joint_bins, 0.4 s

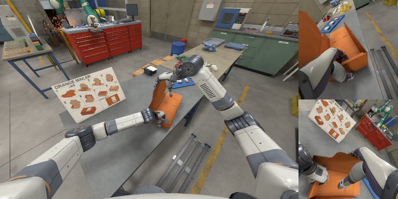R joints 57 32 -39 102 61 -83 5, 589 -105 1082, 6 5 -100, 72 69 8, 96, tips 15 -12 123, 21 106 124, 4 106 125, -13 107 121, -28 103 103. L joints 51 13 -80 85 31 -50 52, 527 -115 822, -7 -21 -98, -87 49 -4, 36, tips 15 -24 123, 21 -72 125, 4 -76 125, -12 -78 122, -28 -73 109. Torso joints 745. Base. Head -2 45. Camera 131 -4 1460, 71 -3 -70, -4 -100 0

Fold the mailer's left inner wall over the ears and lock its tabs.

128 128 128 128 128 128 128 255 128 128 128 128 128 128 128 128 128 128 128 128 128 128 128 128 127 128 127 129 126 128 34 129 122 127 128 133 127 128 132 128 128 129 128 128 132 128 128 128 128 128 128 128
